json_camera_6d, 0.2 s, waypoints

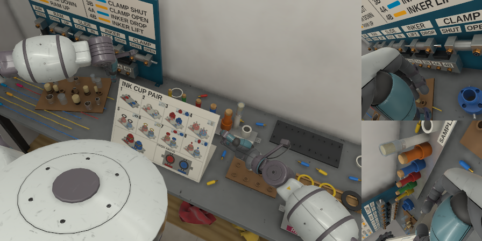R 141 42 1062, -82 -57 10, 4 12 99, 11, tips 24 36 133, 26 80 136, 9 55 93. L -281 -187 1213, 0 59 81, 37 75 -55, 25, tips 21 -36 153, 34 -81 155, 8 -81 155. Base. Camera 1059, 1 -61 -80
{"right": {"position": [0.141, 0.042, 1.062], "rotation": [0.576, -0.814, 0.079, 0.040, 0.125, 0.991], "gripper": 0.011, "thumb": [0.024, 0.036, 0.133], "index": [0.026, 0.080, 0.136], "middle": [0.009, 0.055, 0.093]}, "left": {"position": [-0.281, -0.187, 1.213], "rotation": [0.931, -0.295, 0.216, 0.366, 0.752, -0.548], "gripper": 0.025, "thumb": [0.021, -0.036, 0.153], "index": [0.034, -0.081, 0.155], "middle": [0.008, -0.081, 0.155]}, "base": [0.000, 0.000, 0.000]}

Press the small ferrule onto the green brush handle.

{"right": {"position": [0.141, 0.042, 1.062], "rotation": [0.577, -0.813, 0.079, 0.039, 0.124, 0.991], "gripper": 0.011, "thumb": [0.024, 0.036, 0.133], "index": [0.026, 0.080, 0.135], "middle": [0.009, 0.055, 0.093]}, "left": {"position": [-0.371, -0.157, 1.252], "rotation": [0.971, -0.189, 0.144, 0.238, 0.778, -0.581], "gripper": 0.026, "thumb": [0.021, -0.036, 0.153], "index": [0.034, -0.082, 0.155], "middle": [0.008, -0.081, 0.154]}, "base": [0.000, 0.000, 0.000]}
